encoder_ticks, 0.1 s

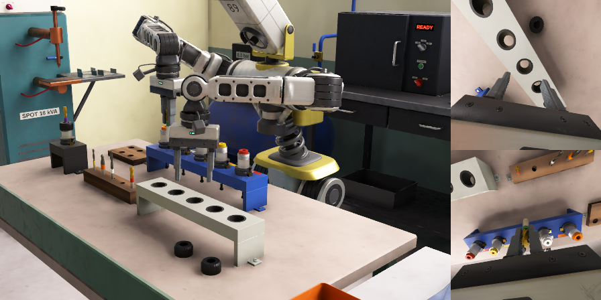R joints 124 20 -105 97 -59 85 -111, 401 -37 210, 0 0 -100, 5 -100 0, 13. L joints 105 43 -100 85 -82 90 -92, 516 236 141, 6 2 -100, 72 -69 3, 63. Torso joints 346. Base. Camera 1236 1234 561, -61 -74 -28, -77 63 0
3454,2272,856,3148,1375,3011,783,13,3243,2533,916,3016,1114,3070,1002,63,346,0,0,2048

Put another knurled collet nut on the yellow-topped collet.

3491,2260,900,3209,1417,3018,863,0,3219,2543,914,2920,1086,3057,813,63,347,0,0,2048
